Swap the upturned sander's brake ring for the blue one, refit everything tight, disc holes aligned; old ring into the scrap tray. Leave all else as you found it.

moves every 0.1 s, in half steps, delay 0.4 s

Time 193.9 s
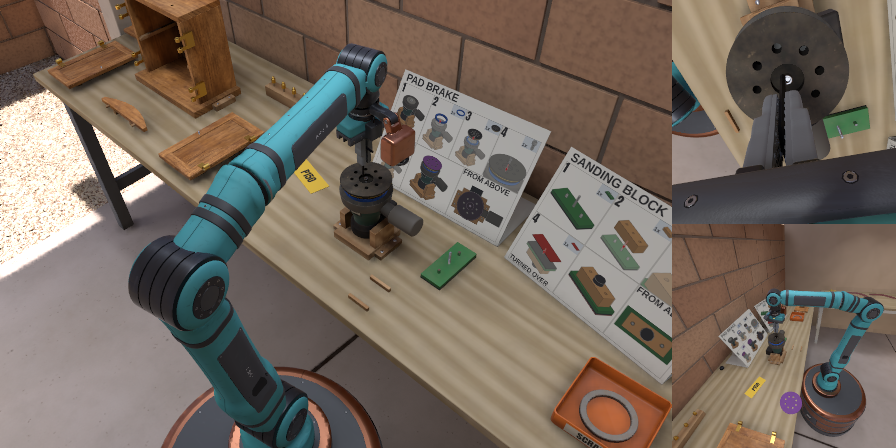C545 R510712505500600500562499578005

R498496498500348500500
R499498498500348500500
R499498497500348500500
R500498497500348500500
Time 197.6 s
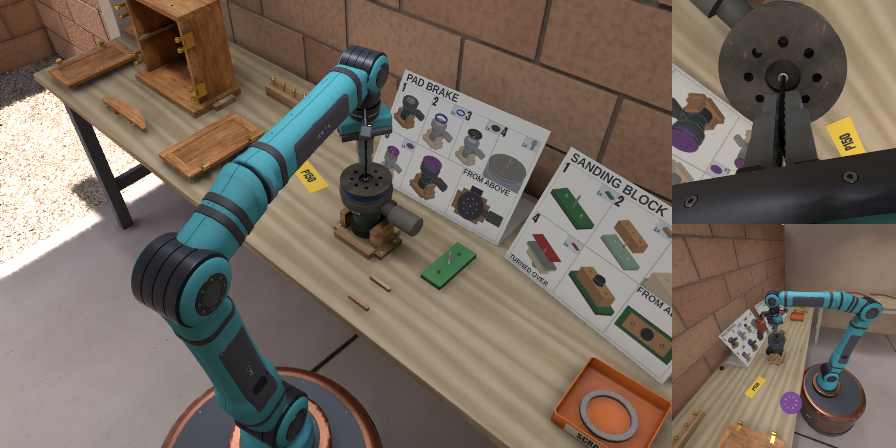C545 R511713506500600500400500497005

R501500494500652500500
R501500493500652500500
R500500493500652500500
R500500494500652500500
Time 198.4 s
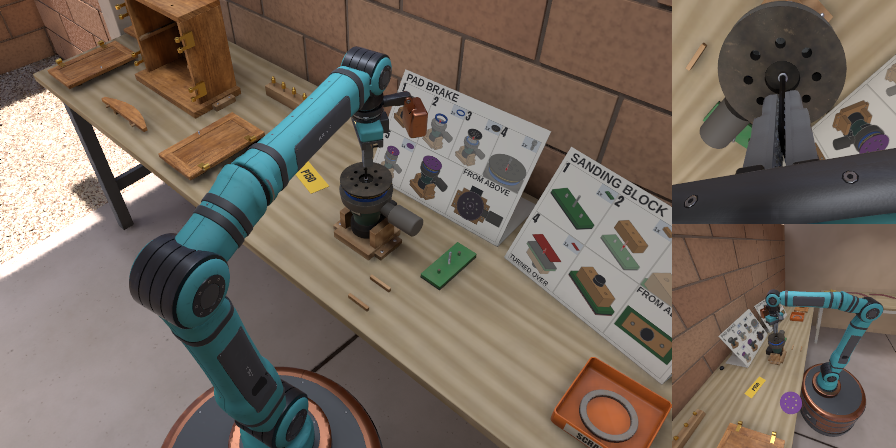C545 R512713505500600501502499600005

R495500496501652502500
R494500498501652501500
R494500499501652503500
R494498498499646502500
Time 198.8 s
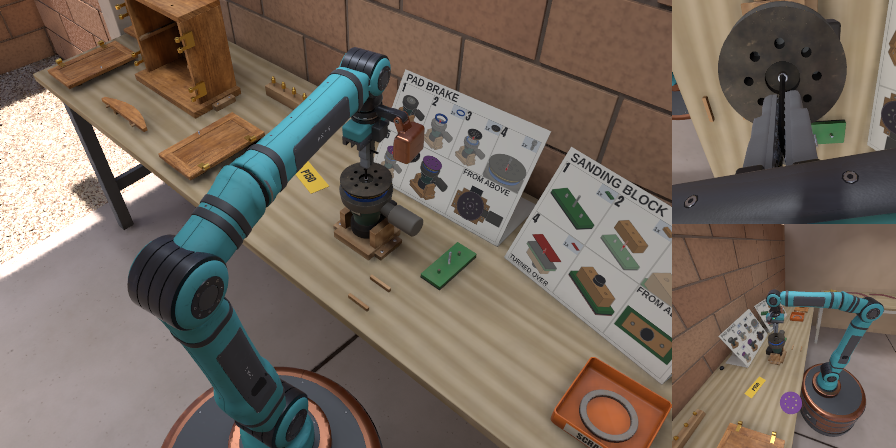C545 R512713505501600501575499566005

R494492499500608502500
R496486498502556500500
R498484499502480500500
R497488499502418499500
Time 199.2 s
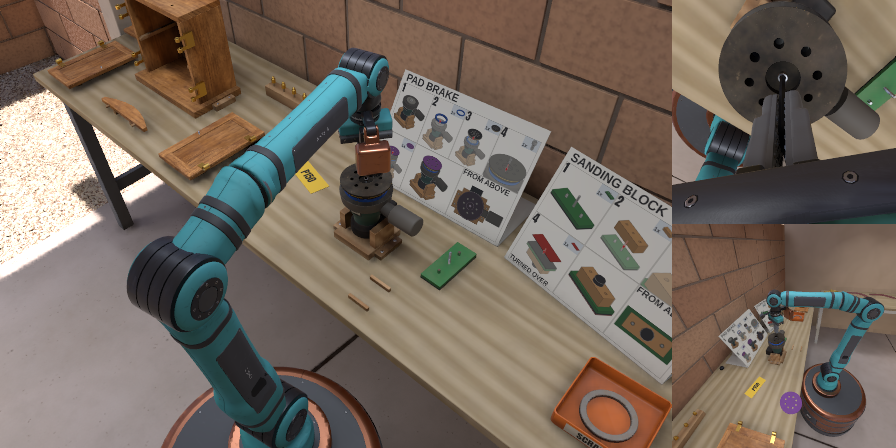C545 R511713504500600500600500492005

R496494501500376500500
R496498503500358498500
R496498502500352498500
R496498501500350498500
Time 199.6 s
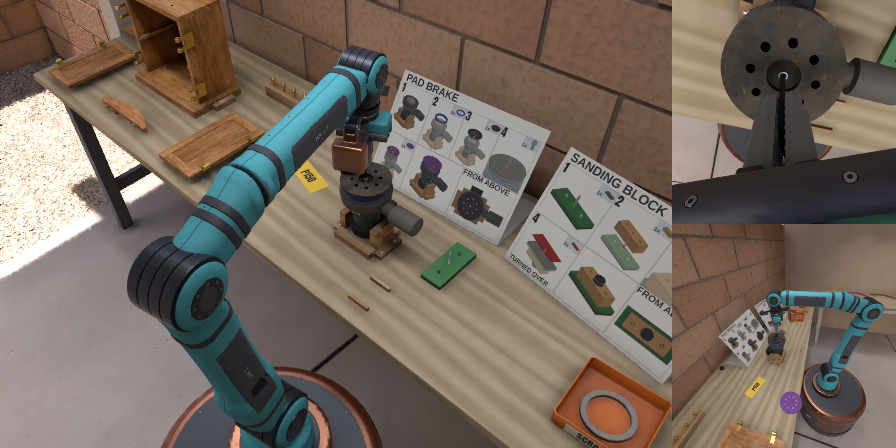C545 R511712504500600501598500482005

R496498500501348498500
R497498501499348497500
R499498499500348497500
R499498498499348498500
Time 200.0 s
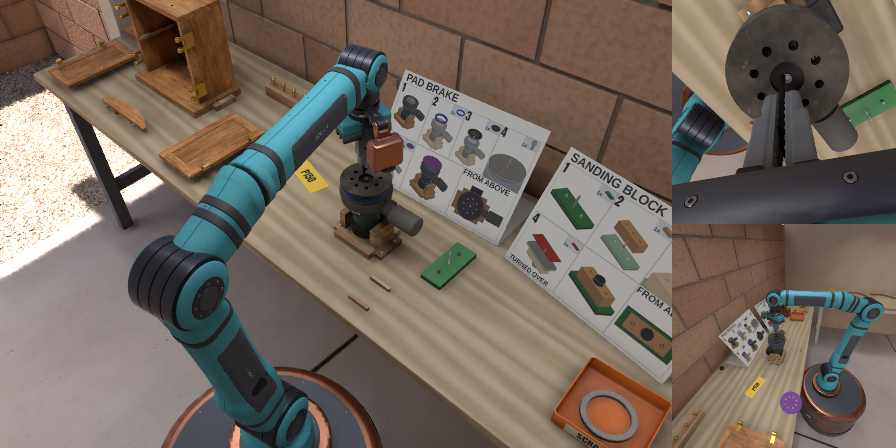C545 R510712505500600501583500556005

R499498498500348500500
R500498498500348500500
R498498498500348500500
R499496498500348498500
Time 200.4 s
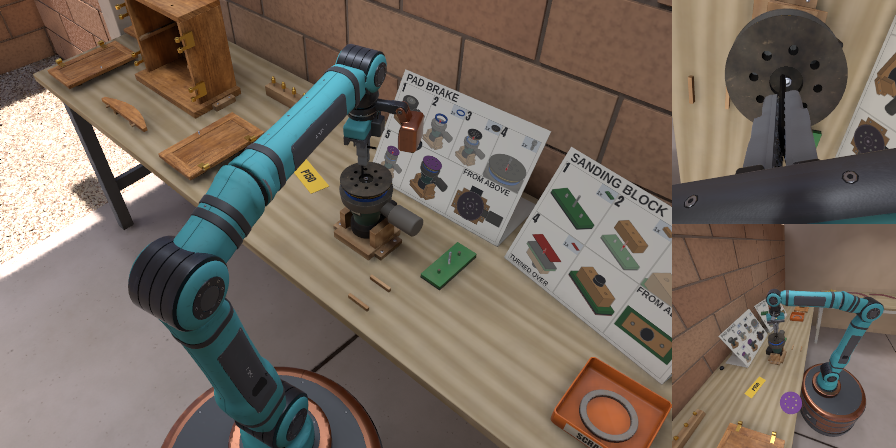C545 R510712505501600500516499599005

R499496497501348498500
R498498499500348500500
R499498498500348500500
R499498498500348500500
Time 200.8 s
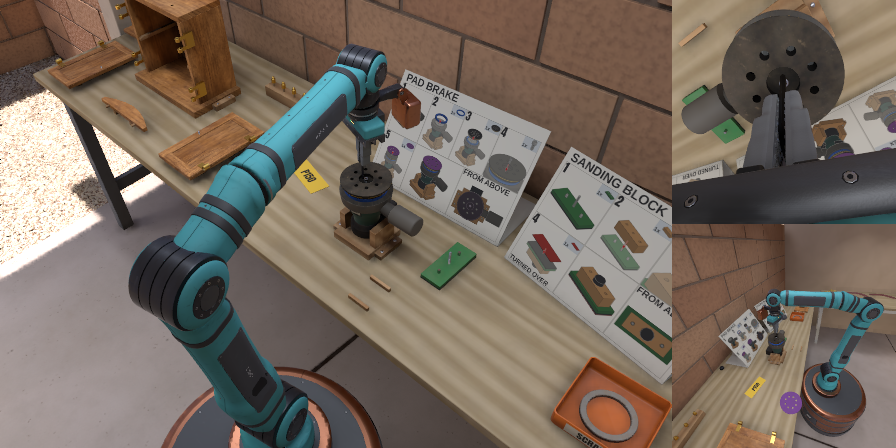C545 R510712505500600500439500579005

R499498498500348500500
R500498498500348500500
R498498498498348498500
R499498497498350499500
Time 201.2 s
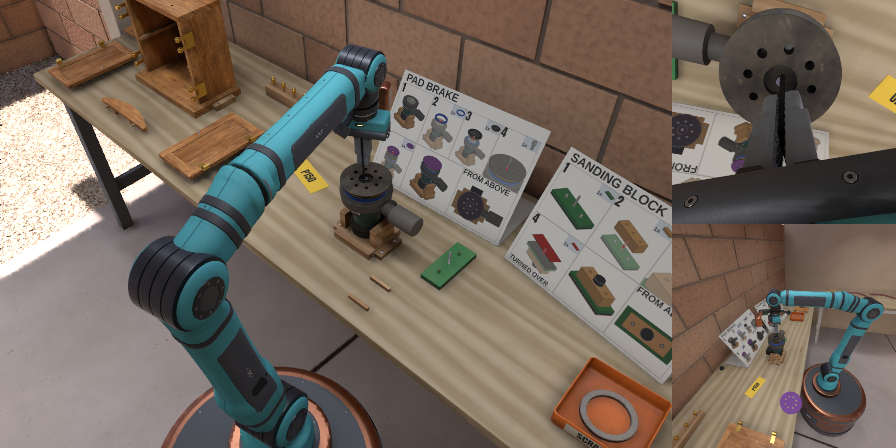C545 R510712505500600501401500510005

R499498497498350499500
R498498499500348500500
R500498500500348500500
R499498498500356500500
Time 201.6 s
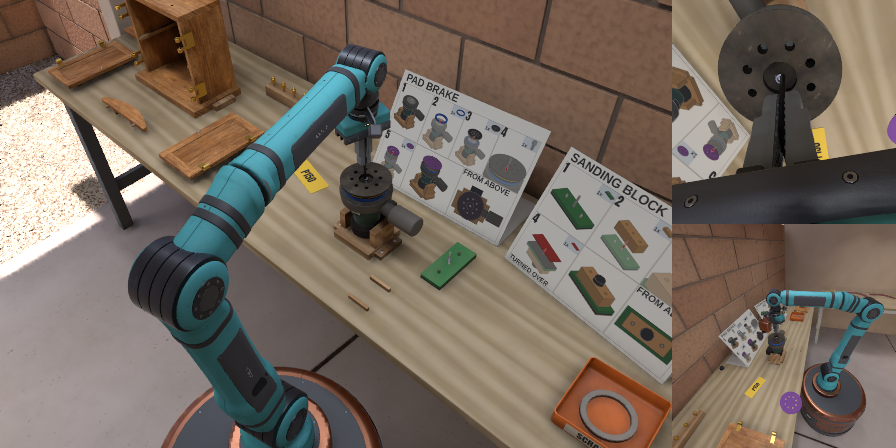C545 R510712505501600501424501435005

R500500498500394498500
R500502498500438498500
R498506498
R498508498500492500500
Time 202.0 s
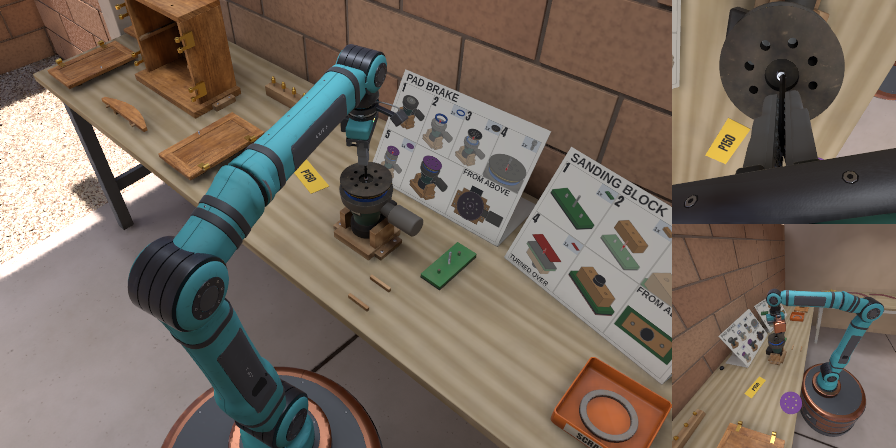C545 R510712505500600501495501400005

R498508498
hold
hold
hold
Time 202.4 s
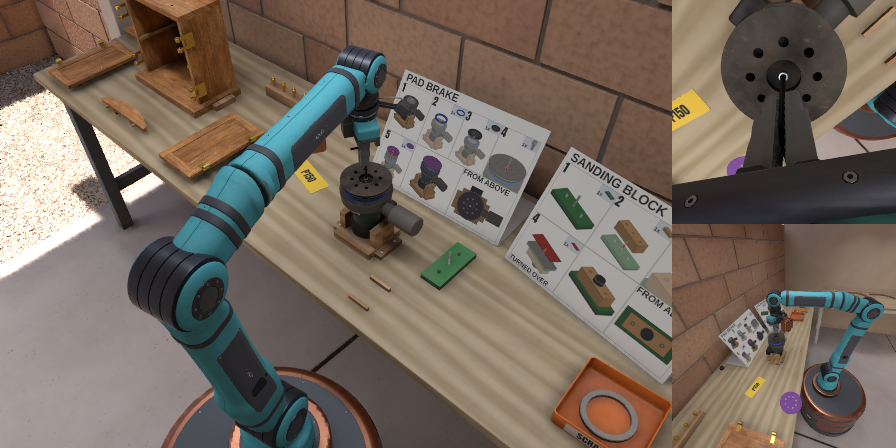C545 R510713505501600501522501402005

R500500500500544500500
R500500502500590500500
R499500504500630500500
R500500504500646500500
R502500504502650500500
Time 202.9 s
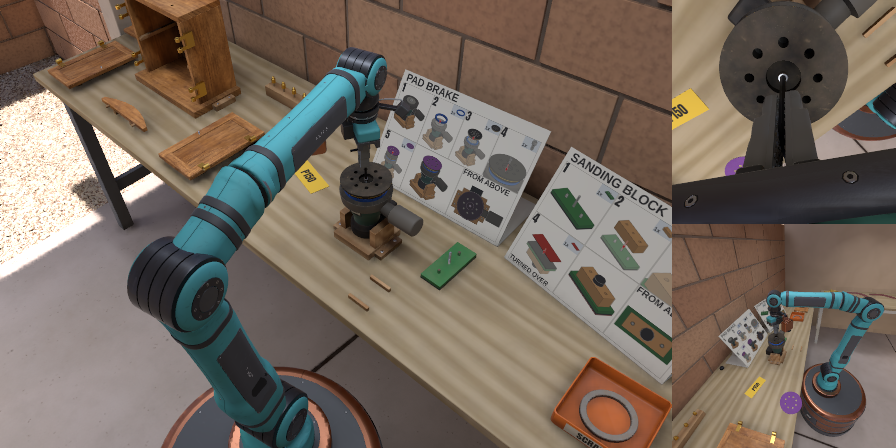C545 R510713505500600501522501402005

R503500503502652499500
R504500502503652501500
R504500502502654499500
R503500500503654500500
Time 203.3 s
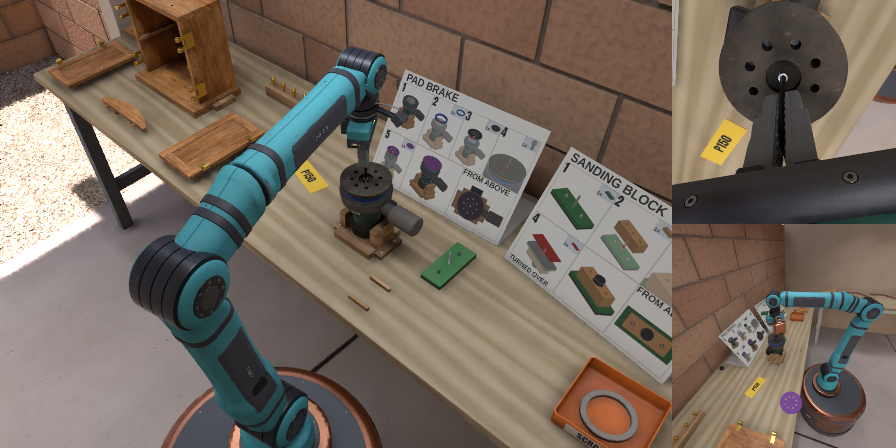C545 R510713506500600500459500409005

R504500500501654498500
R505500497502652499500
R504500496502652500500
R503500495502652500500
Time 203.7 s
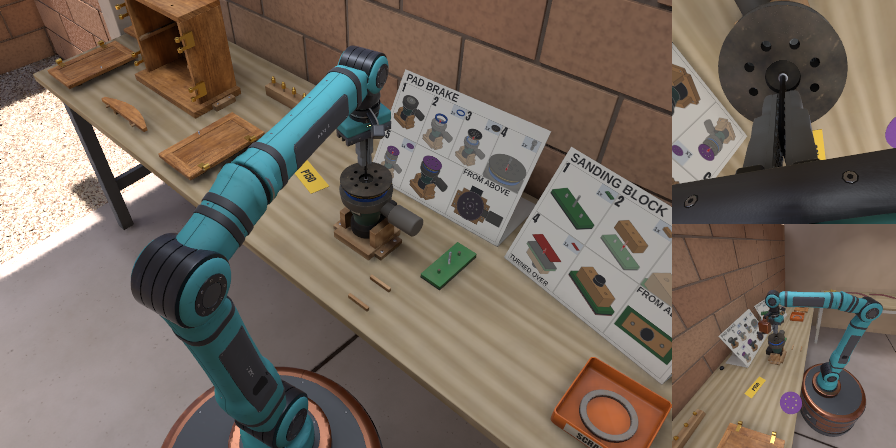C545 R511713506500600500406500467005

R502500495500654500500
R501500494500654500500
R501500493500654500500
R500500493500652500500
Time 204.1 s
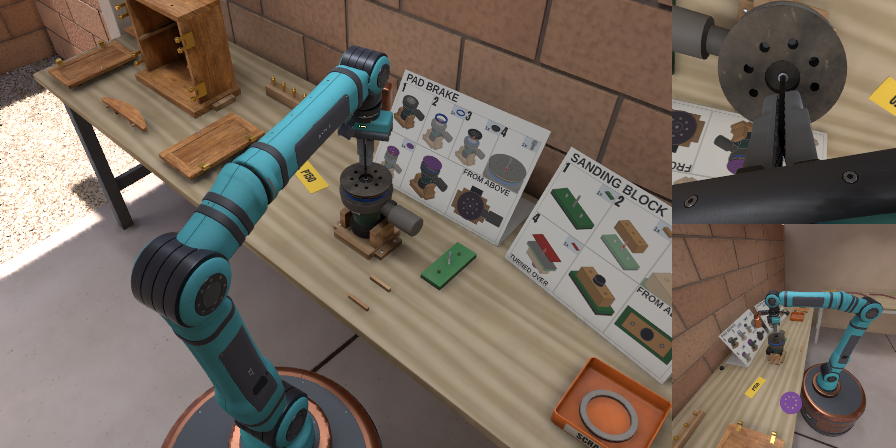C545 R512714506500600501411500546005

R500500494500652500500
R499500494500652500500
R498500494500652500500
R497500495500654500500
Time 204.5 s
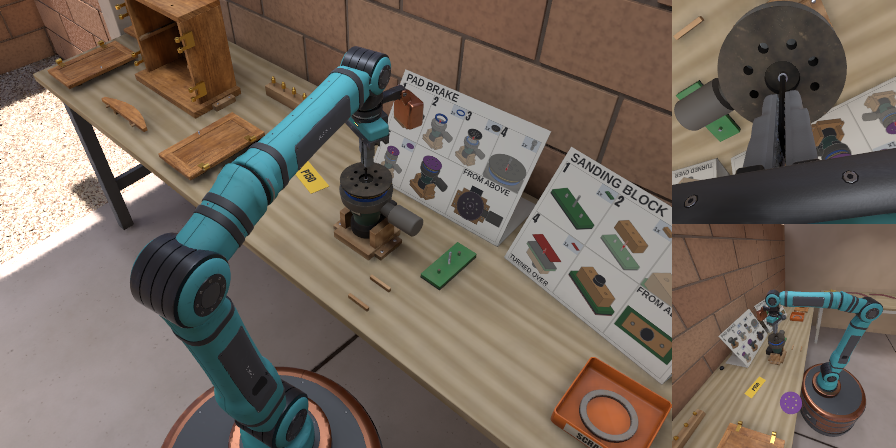C545 R512714506500600501473499596005

R496500495501654502500
R495500496501654502500
R494500497501652501500
R494500499500652500500
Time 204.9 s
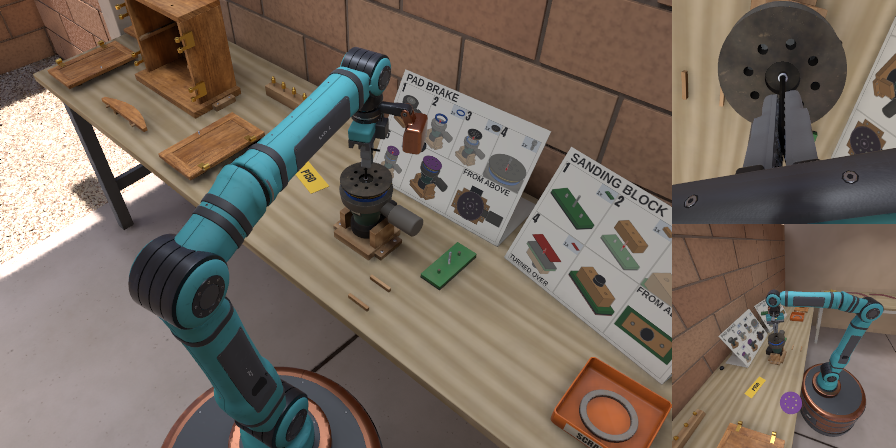C545 R512714505500600501551499586005

R494498498502644501500
R494492499502608500500
R496486498502556500500
R498484499500482500500
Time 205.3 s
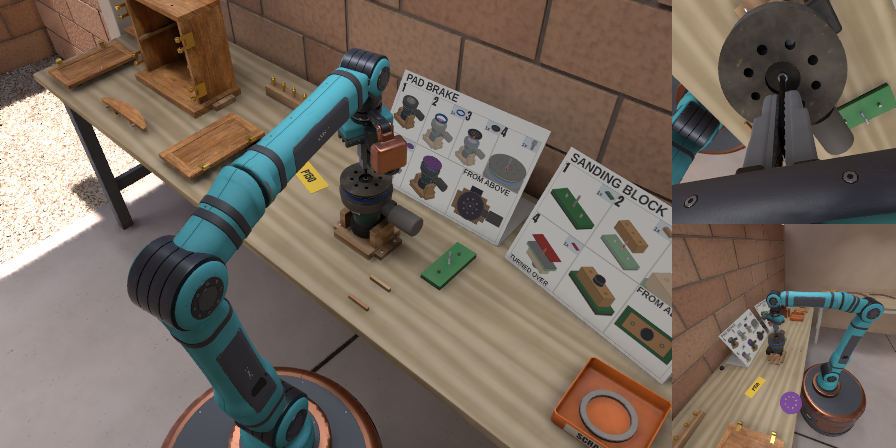C545 R511714504500600500598499522005

R498488501500420500500
R496494501500376500500
R496498503500356500500
R496498502500350498500
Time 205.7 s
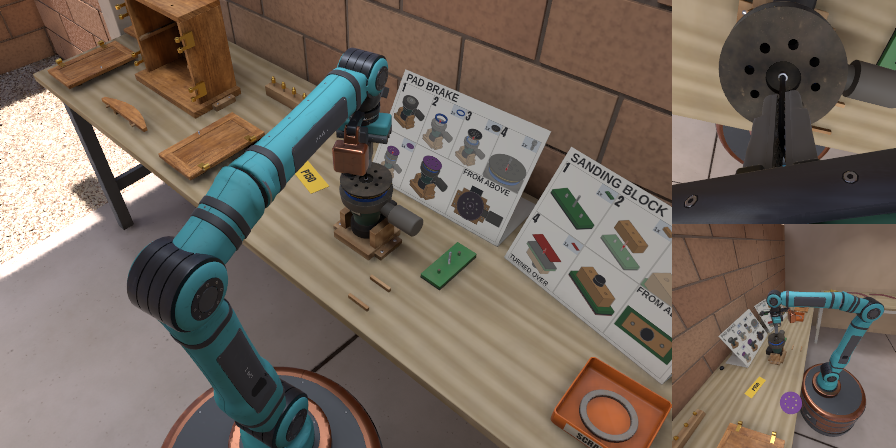C545 R511713504501600500595499468005

R496498501500350498500
R496498500501350498500
R497498498501348498500
R499498499500348500500
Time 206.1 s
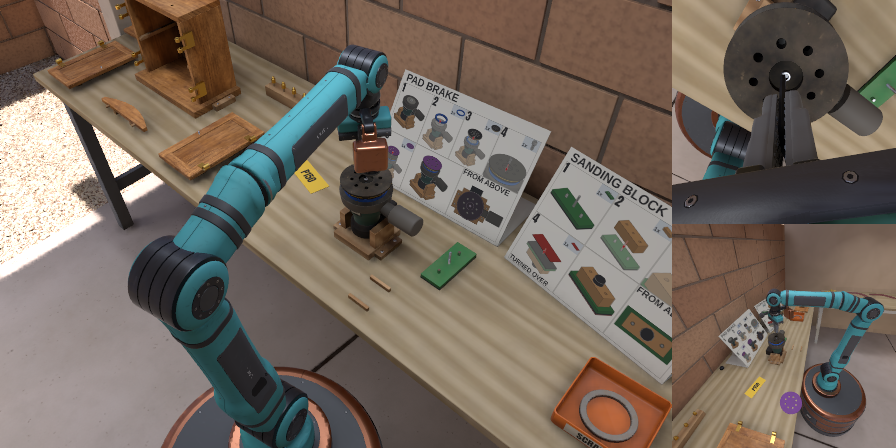C545 R511712505500600500596500529005

R499498498499348498500
R499498498499348498500
R500498498500348498500
R498496498500348500500
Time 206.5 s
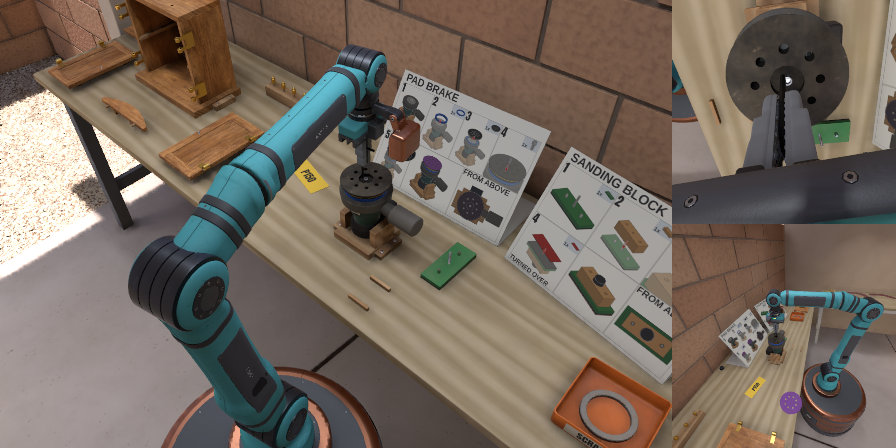C545 R510712505500600501545499589005

R499498498500348500500
R498498499500348500500
R498498499500348500500
R499498498500348500500
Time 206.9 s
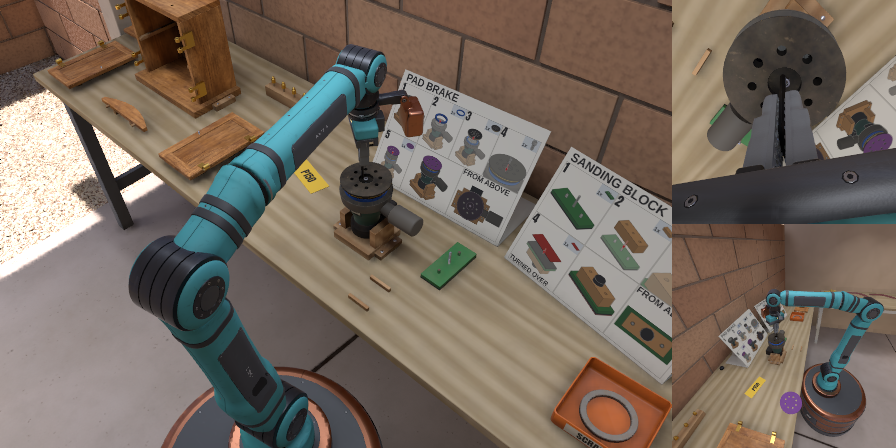C545 R510712505501600500466500594005

R499498498500348500500
R499498498500348500500
R500498498500348500500
R500498498500348500500
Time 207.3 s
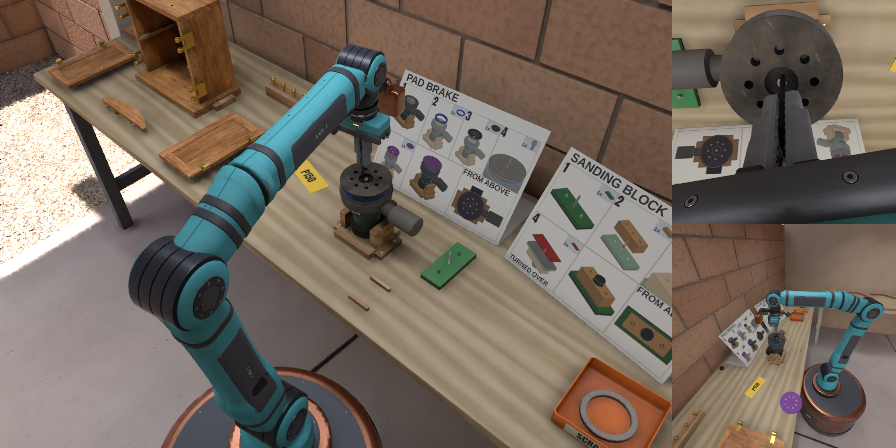C545 R510712505501600500408500540005

R499498497500348500500
R499498497500350500500
R498496499498350499500
R499498498499348498500
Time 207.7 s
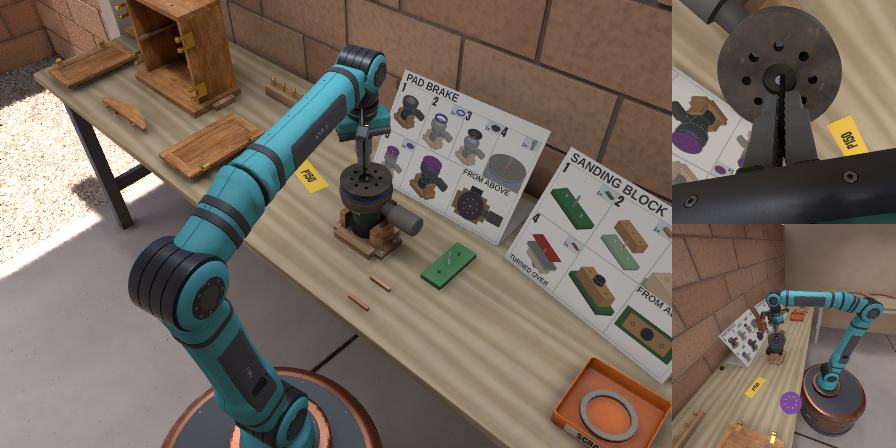C545 R510712505501600501408501460005

R499498498499356498500
R500500498500392500500
R500502498
R498506498
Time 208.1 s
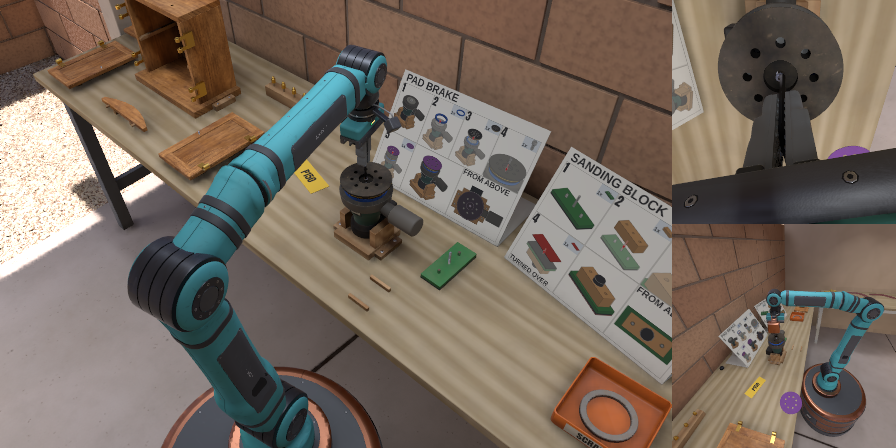C545 R510712505500600501465501406005

R498510500
hold
hold
hold
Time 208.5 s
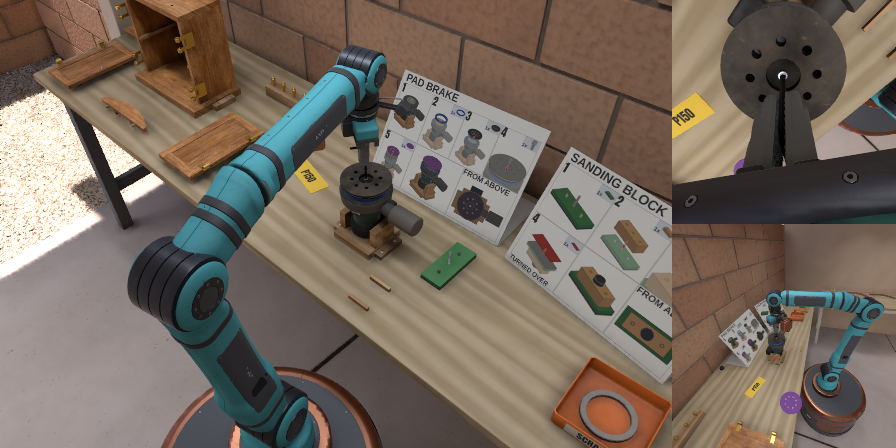C545 R510712505500600501521501402005

hold
R500500500500544500500
R500500502500590500500
R500500502500630500500
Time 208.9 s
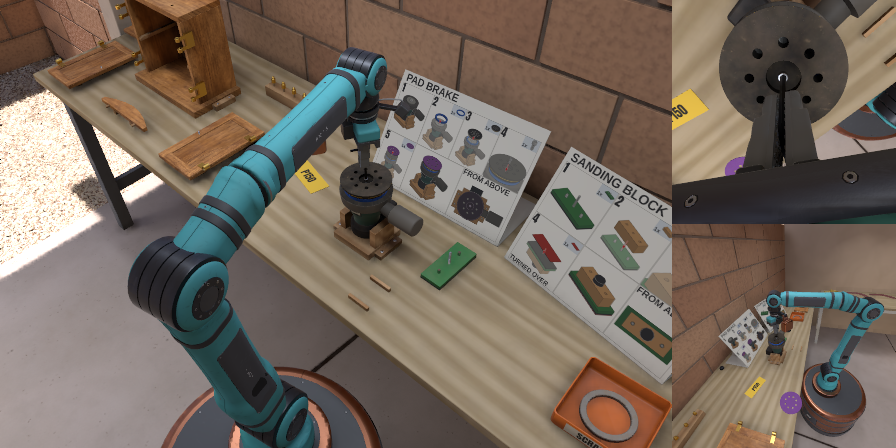C545 R510714505500600500522500402005

R500500504502646500500
R502500502502650500500
R503500503502652499500
R504500502502652499500
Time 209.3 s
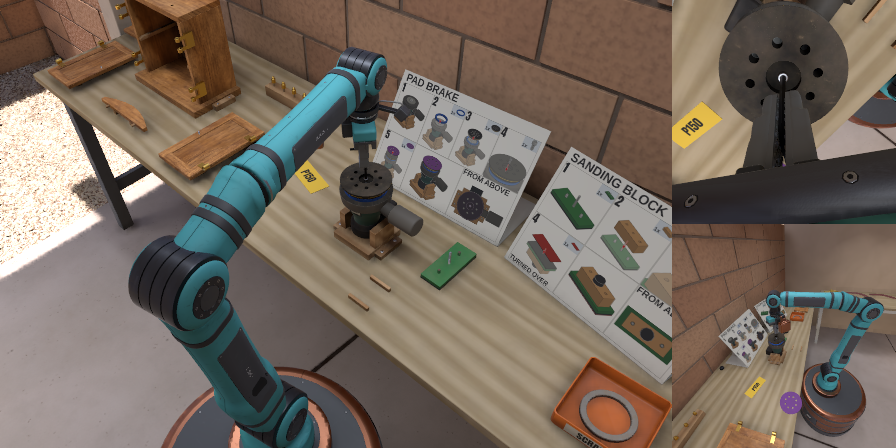C545 R510714506500600500488500401005

R504500502501654499500
R504500501501654498500
R505500498503654499500
R505500497502652500500
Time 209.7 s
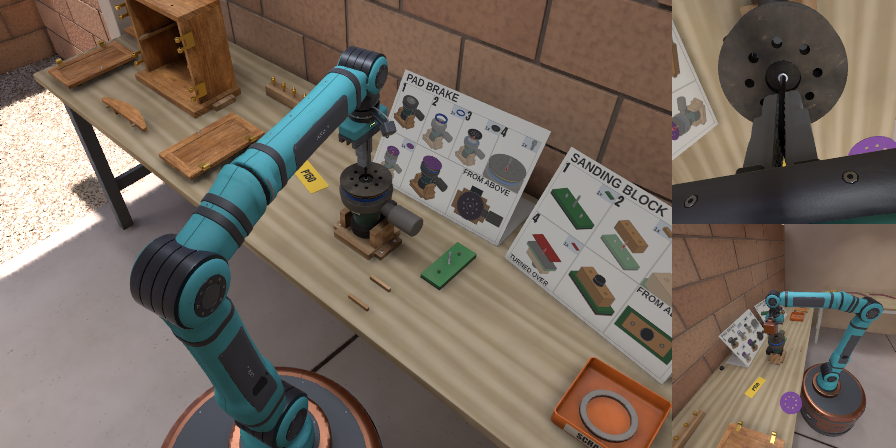C545 R511714506500600500420500440005

R504500496502652500500
R503500495500652500500
R502500495500652500500
R501500494500654500500
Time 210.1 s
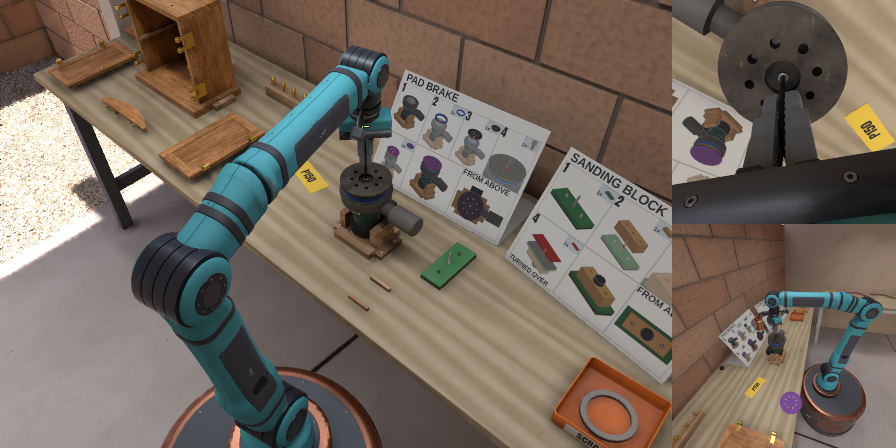C545 R511714506500600500402500517005

R501500493500654500500
R500500493500654500500
R499500493500652500500
R499500494500652500500
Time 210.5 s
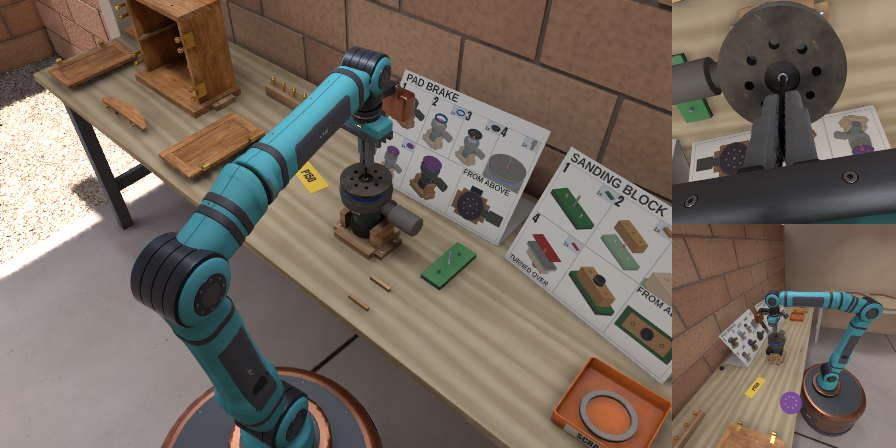C545 R512714506500600501445499583005

R498500494500652500500
R497500495500652502500
R496500495501652502500
R495500496501652502500
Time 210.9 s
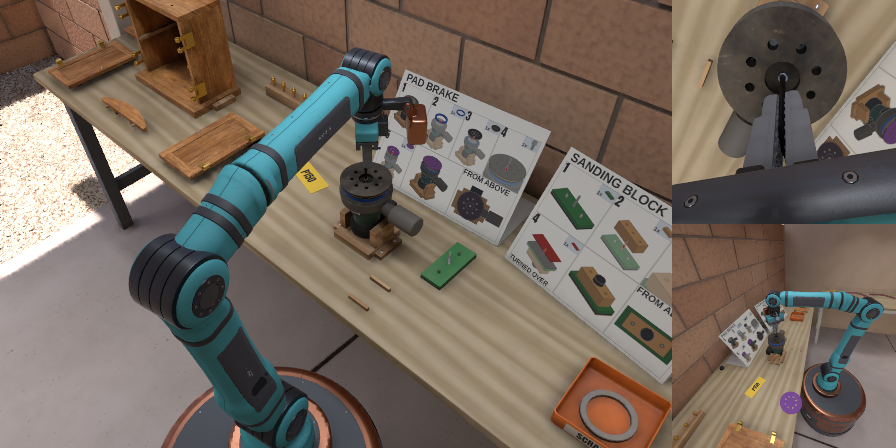C545 R512714505500600501523499597005

R494500497499652501500
R494500499499652502500
R494498498499646502500
R494492499502608500500
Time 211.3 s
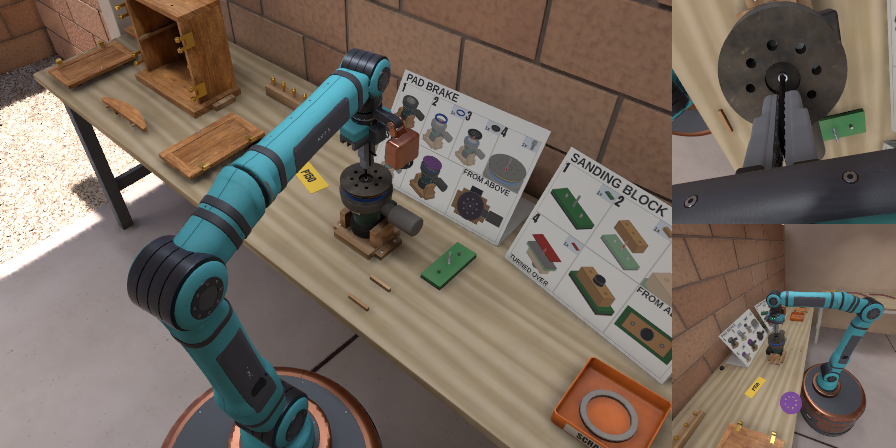C545 R512714504500600501587499550005

R496486498502556500500
R498484499502480500500
R498488501500418500500
R496494501500376500500
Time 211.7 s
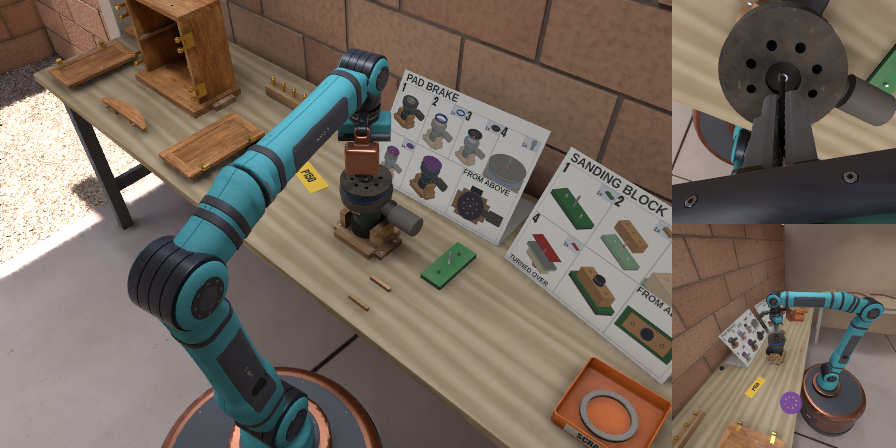C545 R511714504500600500597500475005

R496498503500356498500
R496498502500350498500
R496498501500348498500
R497498501501348498500
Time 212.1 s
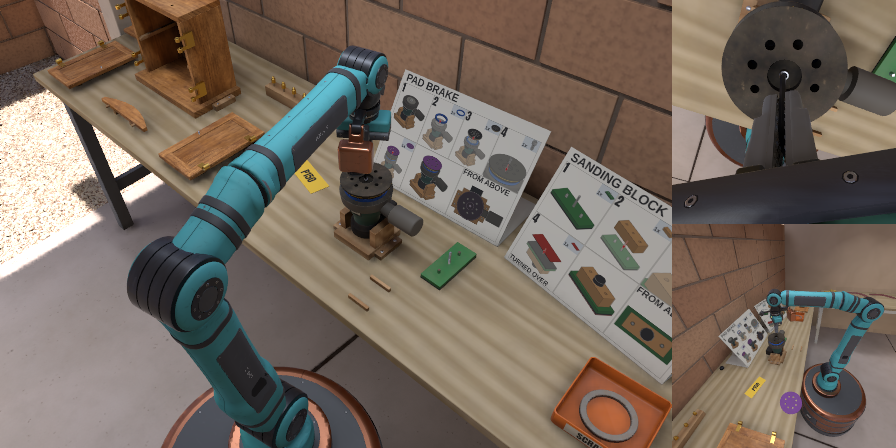C545 R511712505500600500600500499005

R498498499500348500500
R499498499499348499500
R499498498499350498500
R497498499501350497500
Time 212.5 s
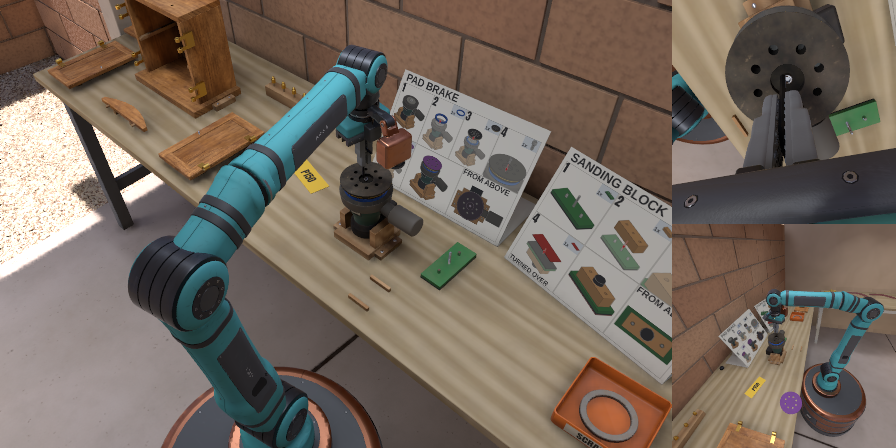C545 R510712505500600500570499572005

R498498498502348500500
R498498498500348500500
R499498498500348500500
R499498497500348500500
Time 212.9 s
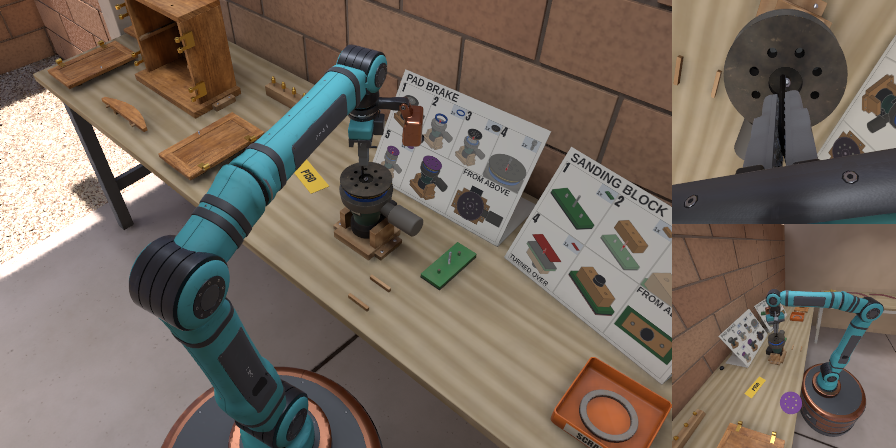C545 R510712505500600500496500600005

R500498497500348500500
R500496497500348500500
R499498498500348500500
R499498498500348500500
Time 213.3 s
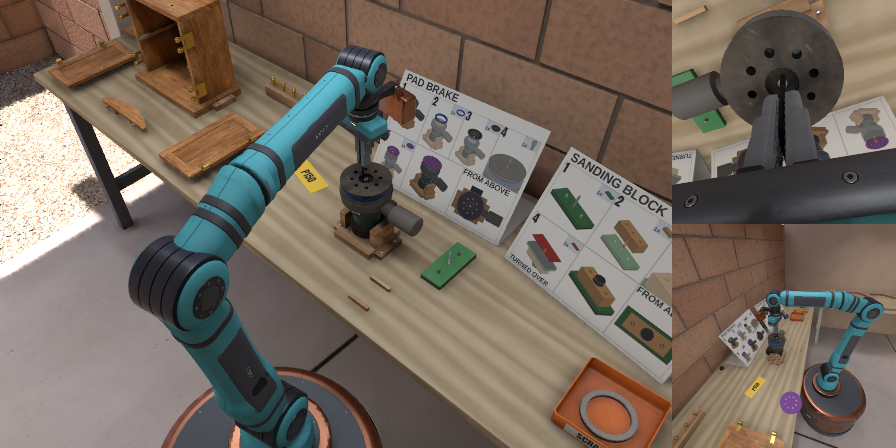C545 R510712505500600500425500566005

R498498498500348500500
R498498498500350498500
R499498497501350498500
R499498497500348500500
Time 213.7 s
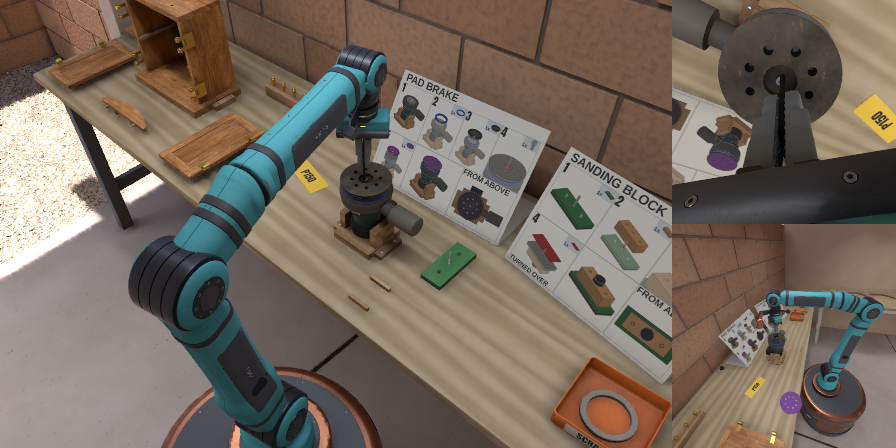C545 R510712505500600500401500490005

R498498499500348500500
R500498500499348498500
R500498500499356498500
R500500498500394498500
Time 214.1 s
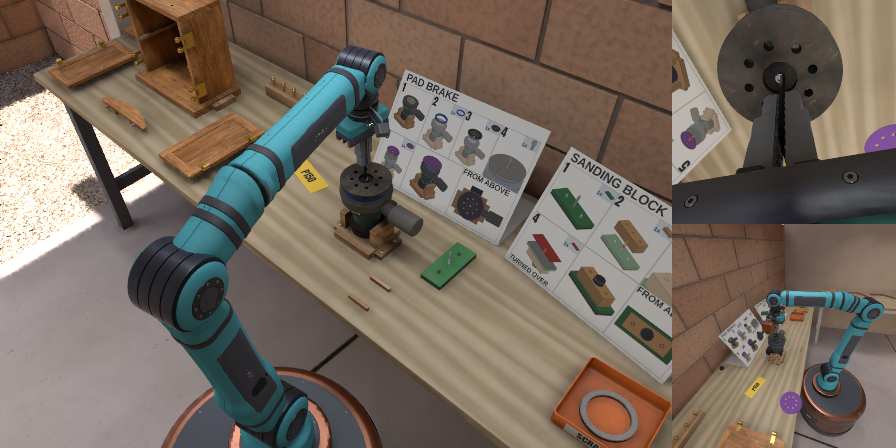C545 R510712505501600501439501421005

R500502498498438500500
R498506498
R498508498
R498508498500498500500
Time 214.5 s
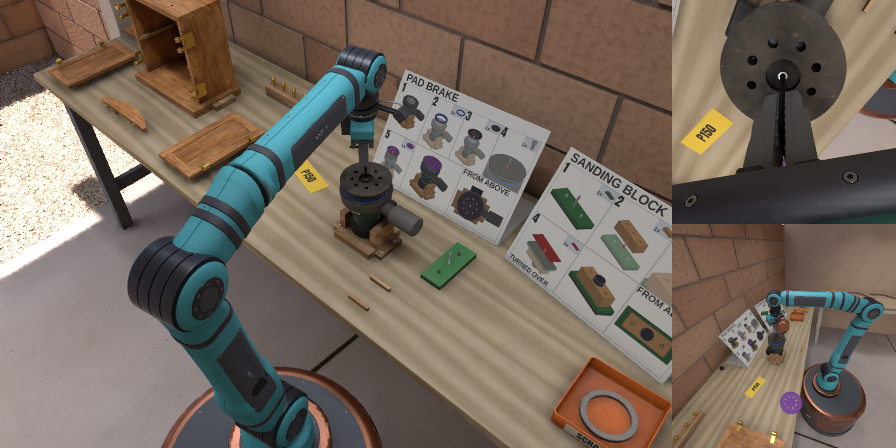C545 R510712505501600501511501401005

hold
hold
hold
R500500500500542500500
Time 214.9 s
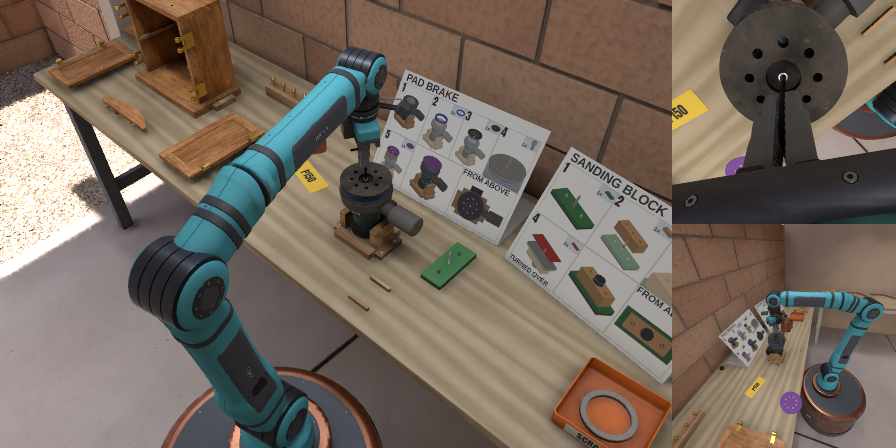C545 R510714505500600500522500402005

R500500502500586500500
R499500504500624500500
R500500504500640500500
R500500504502644500500
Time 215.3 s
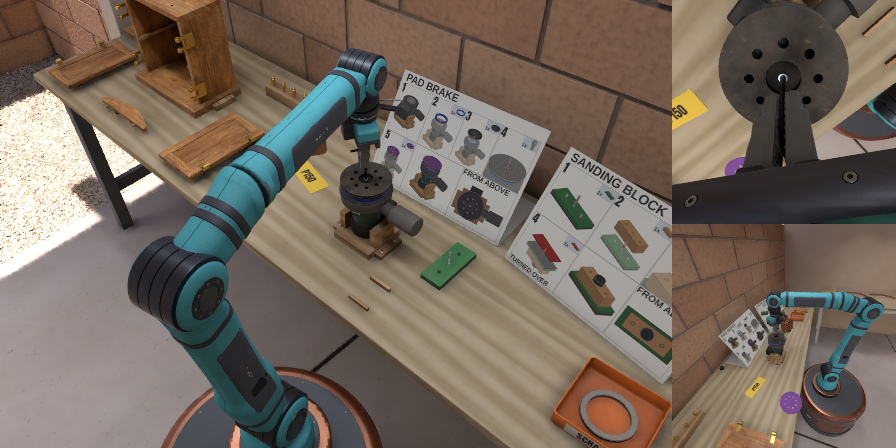C545 R510714505500600501519501402005

R502500501502646499500
R503500501502646499500
R503500500503646500500
R504500501501646498500
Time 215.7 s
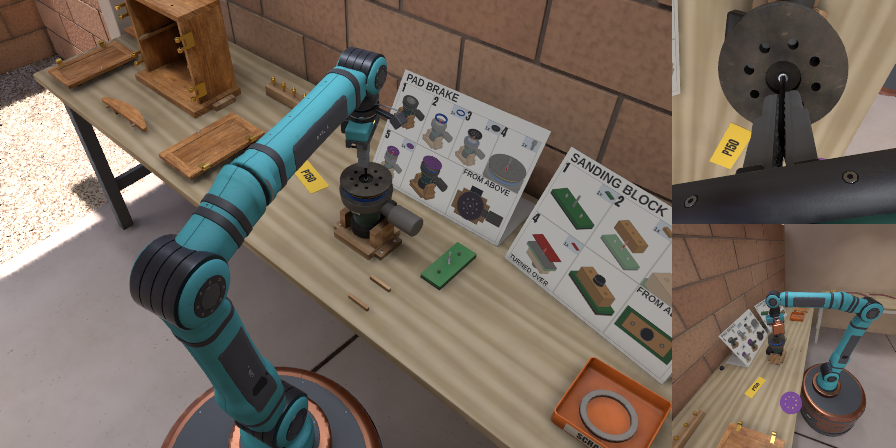C545 R510714506500600500453500412005

R504500500501648498500
R504500499500648500500
R504500496502648500500
R504500496502646500500
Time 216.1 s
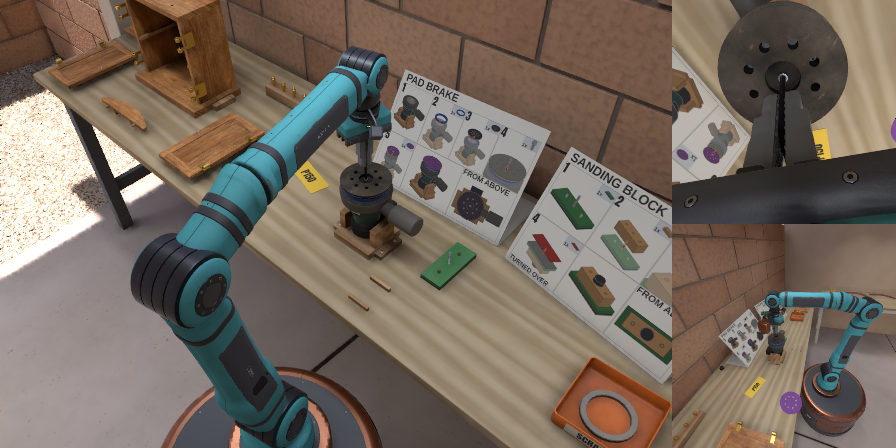C545 R511714506500600500405500470005

R503500495502646499500
R502500495500646500500
R501500494500646500500
R501500493500646500500
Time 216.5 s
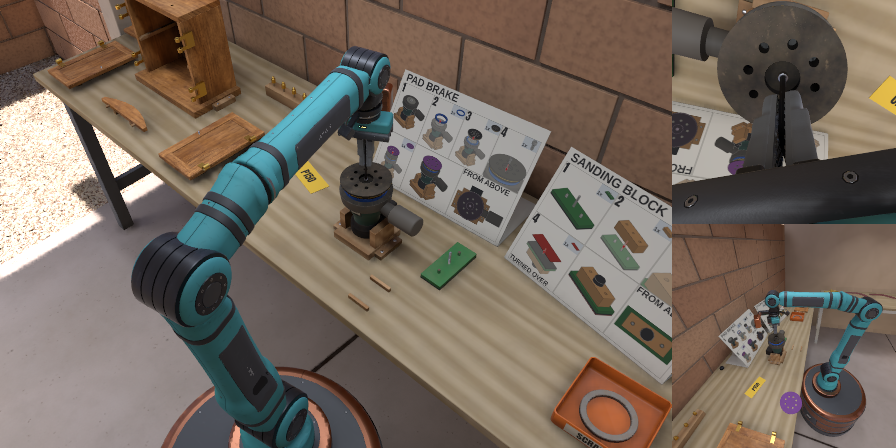C545 R512714506500600501411499546005

R501500494500646500500
R500500494500646500500
R499500494498646500500
R498500494498646500500
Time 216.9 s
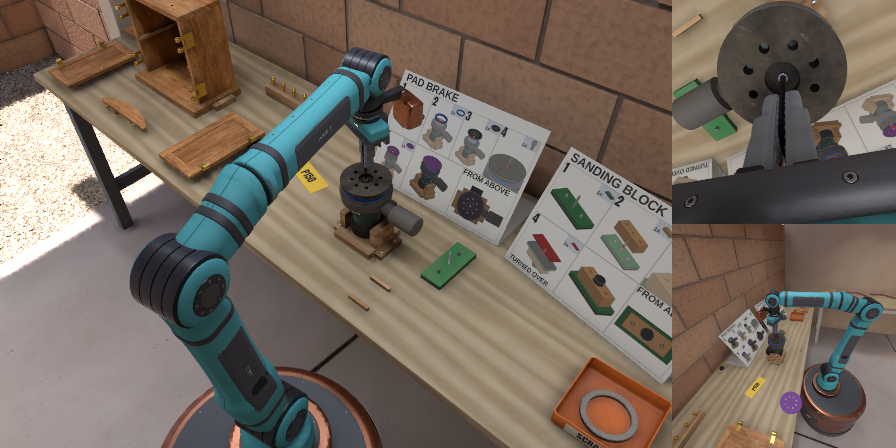C545 R512714506500600501469499595005

R496498495500640500500
R497492495500604500500
R498486497500554500500
R497484497500482500500
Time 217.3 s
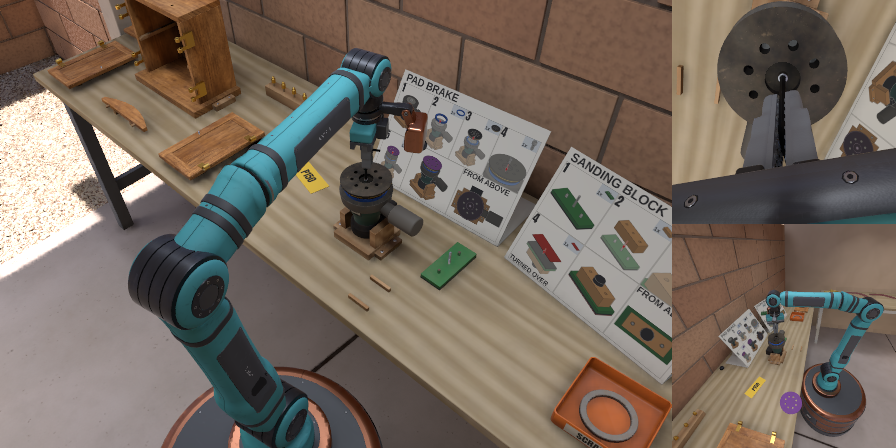C545 R512714505500600501545499589005

R496488499500424500500
R494494500500382500500
R494496500500364500500
R496498501501358497500
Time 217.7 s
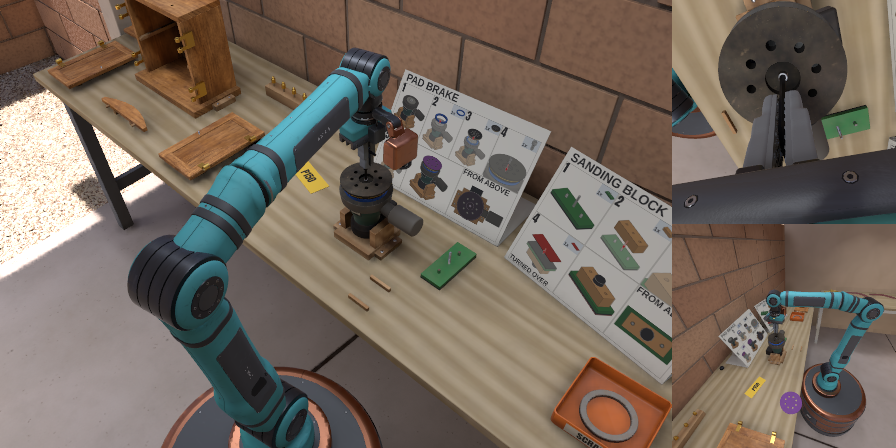C545 R512713505500600500576499565005

R496498500501358497500
R494498499502358498500
R494498500500358500500
R494498499500356500500
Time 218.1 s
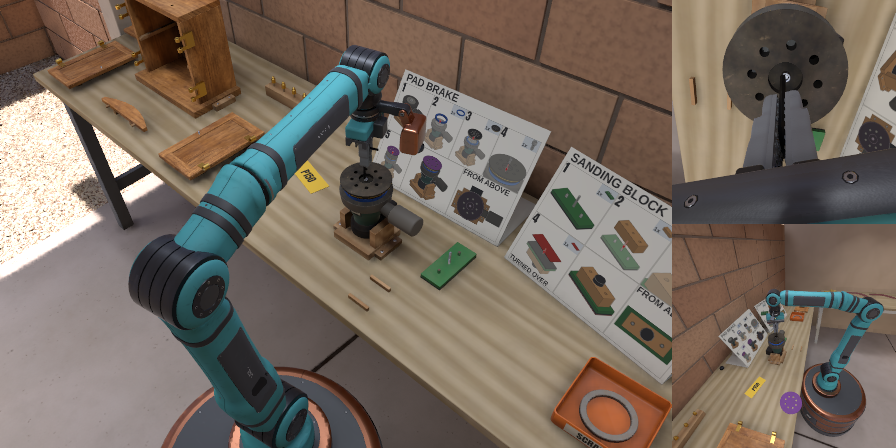C545 R511712505500600500521500598005

R496498500500356500500
R496498500500356500500
R497498500500356500500
R499498498500356500500
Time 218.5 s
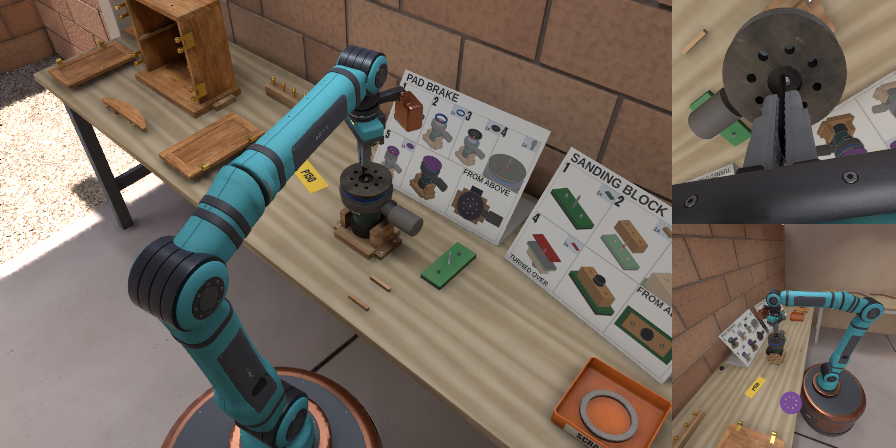C545 R511712505500600500447500585005

R499498498500356500500
R500498498500356498500
R500498498500356498500
R498498498500356500500
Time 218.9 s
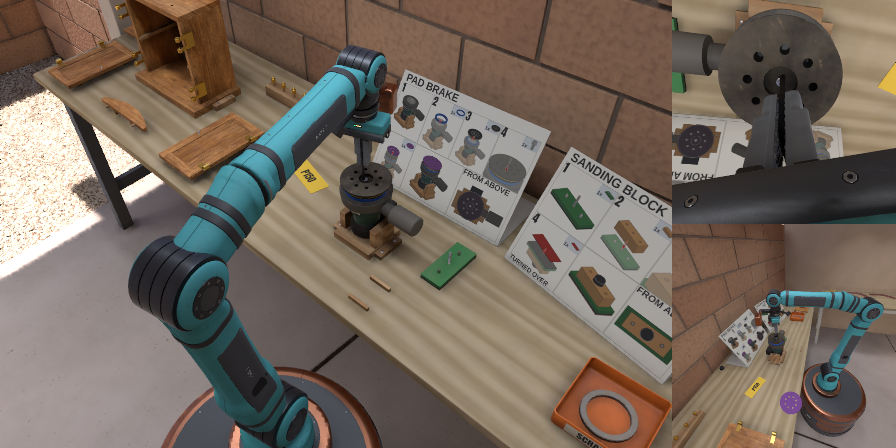C545 R510712505500600500403500524005

R499498497500356500500
R499498497500356500500
R499498499500356500500
R499498498499356498500
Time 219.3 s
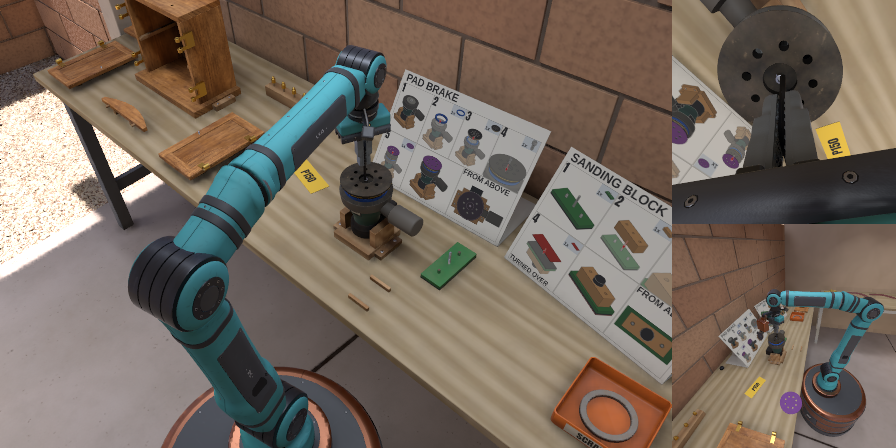C545 R510712505501600501414501449005

R499498498499364498500
R499500498499400498500
R500502498500442500500
R498506498
